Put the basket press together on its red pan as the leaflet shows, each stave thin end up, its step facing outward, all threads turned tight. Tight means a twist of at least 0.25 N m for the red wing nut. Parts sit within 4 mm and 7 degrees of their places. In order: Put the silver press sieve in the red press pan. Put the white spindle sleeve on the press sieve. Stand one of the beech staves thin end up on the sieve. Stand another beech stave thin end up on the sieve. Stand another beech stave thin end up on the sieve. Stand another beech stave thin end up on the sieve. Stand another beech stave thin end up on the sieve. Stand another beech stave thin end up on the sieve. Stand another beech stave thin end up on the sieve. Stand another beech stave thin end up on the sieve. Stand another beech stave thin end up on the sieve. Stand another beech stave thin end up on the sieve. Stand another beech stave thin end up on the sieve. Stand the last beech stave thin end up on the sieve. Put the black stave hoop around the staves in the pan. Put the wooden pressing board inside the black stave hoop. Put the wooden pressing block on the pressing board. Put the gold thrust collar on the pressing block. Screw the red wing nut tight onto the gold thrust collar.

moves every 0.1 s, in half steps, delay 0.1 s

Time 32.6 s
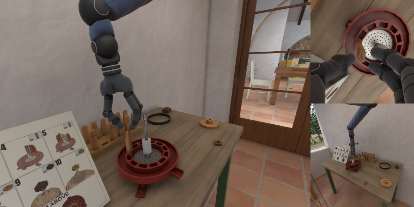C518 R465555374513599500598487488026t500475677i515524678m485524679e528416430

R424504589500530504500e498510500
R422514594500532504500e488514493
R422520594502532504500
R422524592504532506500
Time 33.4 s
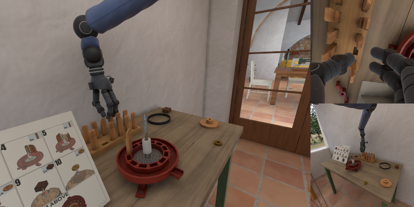C518 R434561411508600495585491447027t500475677i515524678m485524679e523423426

R460516548504516504500
R477512525502510504500
R492504508
R500500500
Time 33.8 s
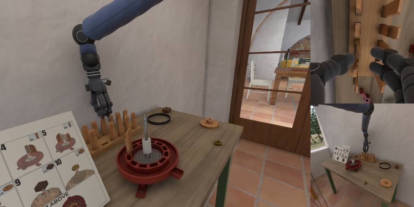C518 R424565423505600495577493437027t500475677i515524678m485524679e518429421

hold
hold
R500518498502500500500t500505500i500495500m500494500
R498538498i500494500
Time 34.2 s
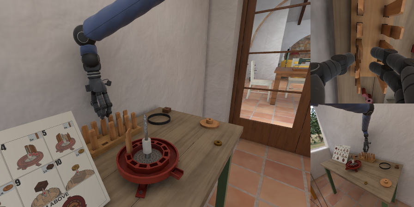C518 R424565423504600496577494436027t500475677i515524678m485524679e518429421

R500540496502500500500t500506500i500494500m500493500
R502526498t500505500i500494500m500493499
R504512498t500505500i500494500m500493499
R502502498t500505500i500494500m500494500
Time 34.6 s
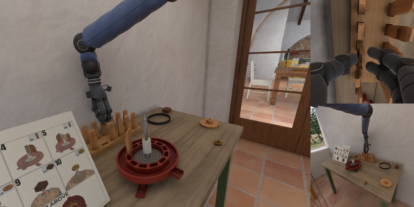C518 R424574423505600496577494436013t500482677i515517678m485516679e516434419

Rt500505500i500494500m500495500
R502494498t500501500i500499500m500499500
R502478498t500506498i500496498m500496498
R502460494t500511495i500492496m500492496
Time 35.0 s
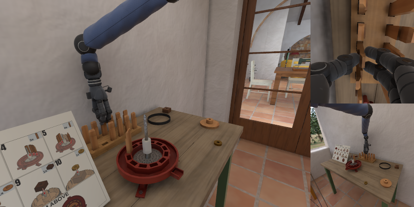C518 R424574423504600497577494436006t500484678i515513679m485512679e516434419

R503446478t500514493i500489495m500489495
R508442458
R521438427t500514494i500489496m500489496
R536438404
